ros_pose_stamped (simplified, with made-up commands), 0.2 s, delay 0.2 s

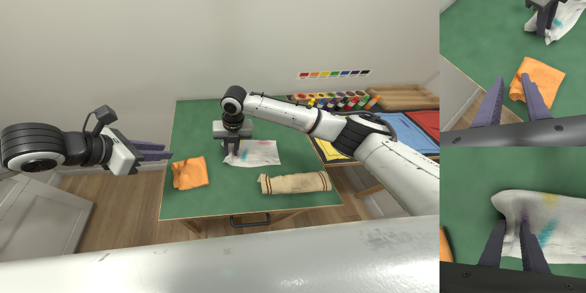R 471 -86 814, 0 -3 -100, -8 -100 3, 25. L 414 141 939, 44 -47 -77, -73 -68 0, 31. Base. Head -6 54. Camera 142 -7 1323, 58 -6 -81, -10 -100 0
right_pose: {position: {x: 0.4714, y: -0.0861, z: 0.8136}, orientation: {x: 0.999, y: -0.039, z: 0.003, w: 0.015}}
right_gripper: {position: 0.0248}
left_pose: {position: {x: 0.4138, y: 0.1414, z: 0.9390}, orientation: {x: 0.861, y: -0.376, z: 0.313, w: 0.137}}
left_gripper: {position: 0.0306}
base: {forward: 0.0000, left: 0.0000, turn_left: 0.000}
head: {pan: -0.098, tilt: 0.949}

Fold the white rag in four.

right_pose: {position: {x: 0.4711, y: -0.0887, z: 0.8116}, orientation: {x: 0.999, y: -0.038, z: 0.003, w: 0.015}}
right_gripper: {position: 0.0203}
left_pose: {position: {x: 0.4139, y: 0.1414, z: 0.9391}, orientation: {x: 0.862, y: -0.376, z: 0.313, w: 0.137}}
head: {pan: -0.101, tilt: 0.949}
